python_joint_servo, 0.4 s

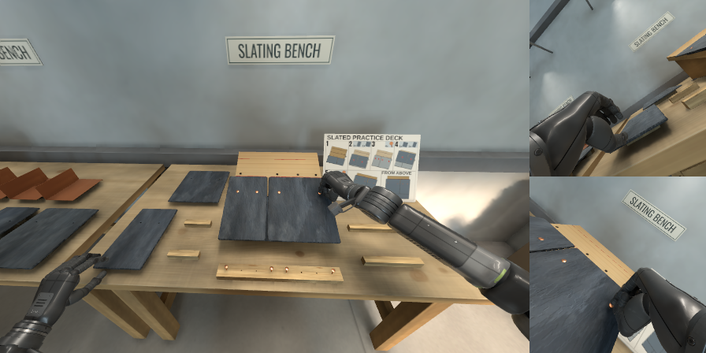R joints 65 48 -59 101 29 -38 44, 644 -171 933, 53 19 -83, 77 29 56, 0, tips 21 44 80, 18 47 124, 6 44 74, -10 40 66, -22 39 60. L joints -7 102 -57 114 -79 -76 165, 379 479 845, 84 1 -55, -55 0 -84, 25, tips 15 -27 125, 21 -67 125, 4 -67 125, -12 -67 122, -28 -70 110. Torso joints 226. Base. Head 3 28. Camera 137 6 1331, 83 4 -56, 5 -100 0
right.servo_j([1.133, 0.841, -1.036, 1.770, 0.513, -0.665, 0.760])
right.gripper.move(0.000)
right.move_thumb(0.021, 0.044, 0.080)
right.move_index(0.018, 0.047, 0.124)
right.move_middle(0.006, 0.044, 0.074)
right.move_ring(-0.010, 0.040, 0.066)
right.move_little(-0.022, 0.039, 0.060)
left.servo_j([-0.119, 1.773, -0.986, 1.994, -1.383, -1.328, 2.877])
left.gripper.move(0.025)
left.move_thumb(0.015, -0.027, 0.125)
left.move_index(0.021, -0.067, 0.125)
left.move_middle(0.004, -0.067, 0.125)
left.move_ring(-0.012, -0.067, 0.122)
left.move_little(-0.028, -0.070, 0.110)
torso.move(0.226)
base.move(0.000, 0.000, 0.000)
head.move(0.051, 0.489)

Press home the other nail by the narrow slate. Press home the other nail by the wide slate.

right.servo_j([1.117, 0.831, -1.036, 1.748, 0.497, -0.645, 0.760])
right.move_index(0.017, 0.047, 0.124)
right.move_middle(0.006, 0.043, 0.074)
left.move_middle(0.004, -0.067, 0.126)
left.move_ring(-0.012, -0.068, 0.122)
